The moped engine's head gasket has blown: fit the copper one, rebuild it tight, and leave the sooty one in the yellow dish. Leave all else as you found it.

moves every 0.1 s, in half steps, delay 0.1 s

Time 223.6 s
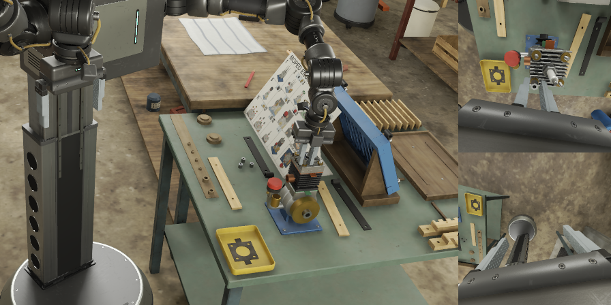C534 R449677522500600500429500430110e391610545 L596763630500600500597500526021e579672684

L498500501500374500500e500502500
L500500500500374500500
L500498500500374500500e499494498
L500500500500372500500
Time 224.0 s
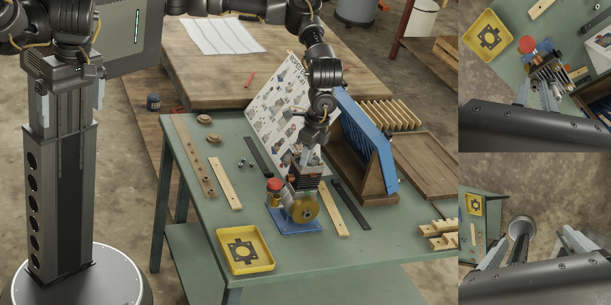C534 R449677522500600500429500430110e390609545 L596763630500600500543500590021e579672684

L500498500500374500500e498492496
L500500500500374500500
L500498500500374500500e499492498
L498500501500374500500
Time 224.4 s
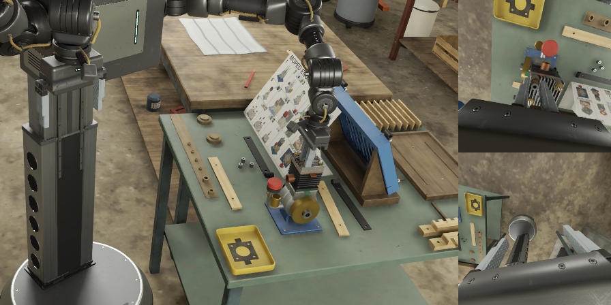C534 R449677522500600500429500430110e391610545 L596763630500600500458500591021e579672684

L500498500500374500500e499494498
L498500501500372500500
L500498500500372500500e499496498
L498500501501372502500e501500502
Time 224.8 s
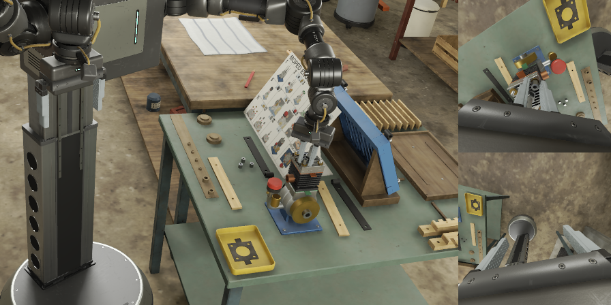C534 R449677522500600500429500430110e391610545 L596763630500600500404501527021e579672684

L500500500500374500500e499492498
L500500500500376500500
L500500500500374500500e501508502
L501500502500382500479
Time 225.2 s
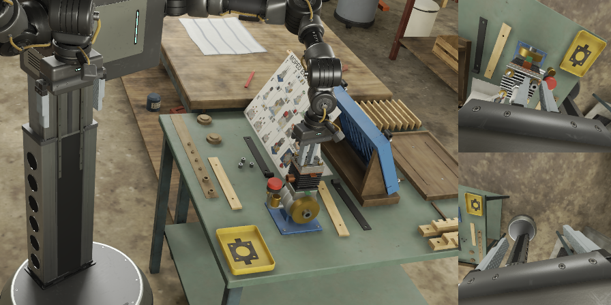C534 R449677522500600500429500430110e391610545 L596763630500600500418500443021e579672684

L501500502500420500500
hold
hold
L498500501500508500500
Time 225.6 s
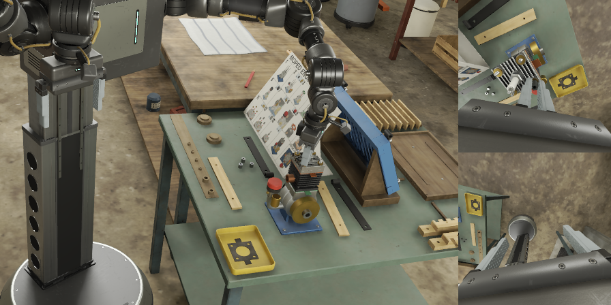C534 R449677522500600500429500430110e391610545 L596763630500600500461500408012e579674685

L498500501500548500500
L498500501500594500500
L498500501500622500500e497476495
L498500501500626500500
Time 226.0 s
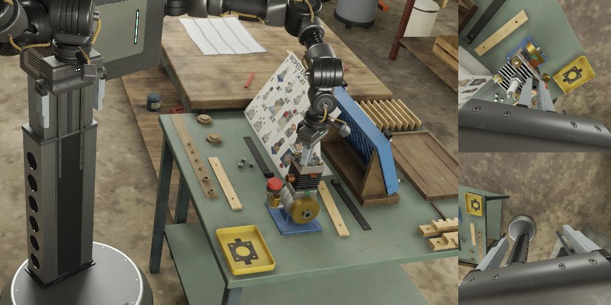C534 R449677522500600500429500430110e391610545 L596763630500600500435500424012e579673685

L500500500500626500500
L500500500500626500500
L500500500500626500500e495476491
L500500500500626500500
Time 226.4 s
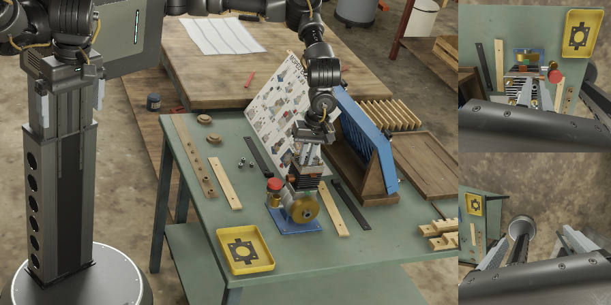C534 R448677522500600500429500430110e391610545 L596763630500600500400500501012e579669683

L500500500500628500500e497488495
L500500500500626500500e501504502
L500500500500626500500
L500500500500626500500e501502502
